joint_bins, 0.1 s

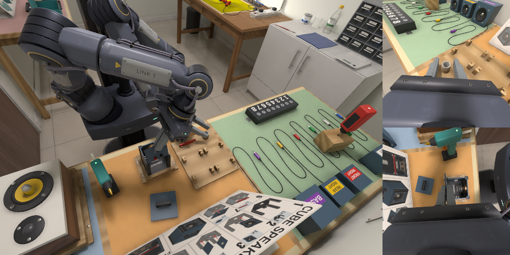R joints -23 45 22 76 -46 103 149, 455 -63 169, -5 -49 -87, -99 12 0, 2. L joints -80 64 -48 132 -80 36 -17, 413 166 49, 67 60 -44, 67 -74 0, 36. Torso joints 420. Base. Camera 750 -189 627, -50 41 -76, 56 82 8

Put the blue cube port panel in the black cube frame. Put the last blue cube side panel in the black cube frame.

128 128 128 128 128 128 128 0 128 128 128 128 128 128 128 83 128 128 128 128
